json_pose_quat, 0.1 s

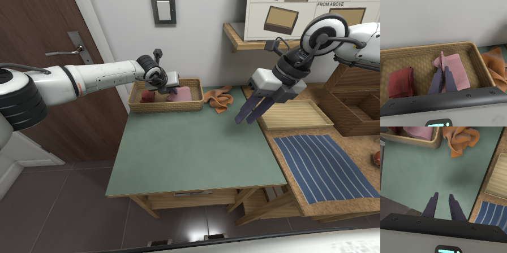R 448 -211 931, 9 26 -96, 10 -96 -25, 35. L 726 23 850, 58 -24 -78, -12 -97 21, 10. Base. Head -5 50. Camera 147 -6 1274, 64 -6 -77, -9 -100 0
{"right": {"position": [0.448, -0.211, 0.931], "rotation": [0.127, -0.990, -0.043, -0.050], "gripper": 0.035}, "left": {"position": [0.726, 0.023, 0.850], "rotation": [0.120, 0.942, -0.026, 0.312], "gripper": 0.010}, "base": [0.000, 0.000, 0.000], "head": [-0.088, 0.874]}

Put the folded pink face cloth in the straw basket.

{"left": {"position": [0.727, 0.029, 0.845], "rotation": [0.120, 0.942, -0.029, 0.311], "gripper": 0.005}}
